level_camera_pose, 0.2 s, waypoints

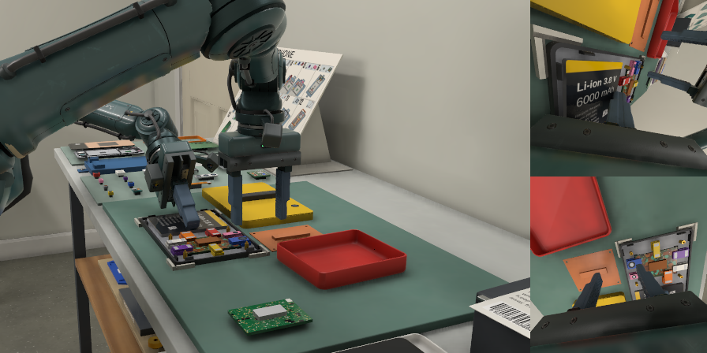R -4 280 868, 1 100 0, -91 1 -42, 61. L -110 305 911, 37 54 -76, 21 -84 -50, 0. Base. Camera 341, 0 25 97, 100 -2 0
R499570467501600500409501458061 L472576478537554424521416450000 B500500500

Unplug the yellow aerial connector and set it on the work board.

R484572459500600500409500458019 L471582477534558426524418448000
